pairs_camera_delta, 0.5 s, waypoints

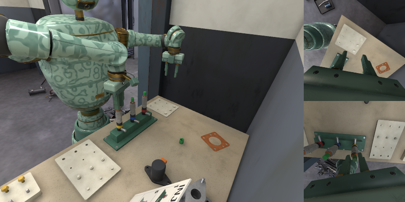R -137 18 621, -6 85 53, -37 47 -80, 23. L 111 -156 860, -6 85 52, 93 23 -28, 45. Base. Camera 543, 6 -85 -52

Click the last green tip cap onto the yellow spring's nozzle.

R: position x=-6 y=-20 z=-23 rotation rx=-0.4 ry=-0.2 rz=-0.7 | L: position x=-1 y=+0 z=-1 rotation rx=+0.0 ry=+0.4 rz=+0.1 | base forward=+0 left=+0 turn_left=+0.0
